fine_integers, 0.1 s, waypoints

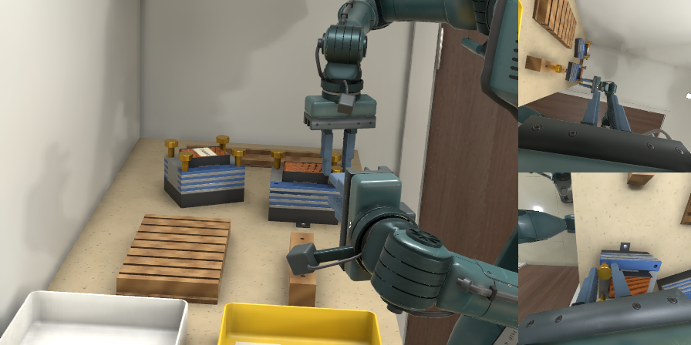R 305 -230 102, -2 -1 -100, 100 9 -2, 24. L 410 212 220, 9 -100 1, 1 1 100, 17. Base. Camera 646 1118 553, -15 -94 -32, -99 14 5
30452,-23023,10158,-21121,-23193,272,2358,40995,21221,21972,15627,823,660,1693,0,0,0

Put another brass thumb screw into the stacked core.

30394,-23085,9886,-26483,-16730,244,1357,41042,21176,21929,15675,811,714,1693,-45,-25,0
